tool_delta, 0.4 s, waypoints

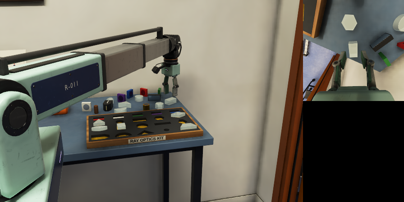R 81 406 1298, 0 100 0, -69 0 72, 42. Base. Camera 462, -1 33 94, 100 2 0

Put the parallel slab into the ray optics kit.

R500500529 B500500500
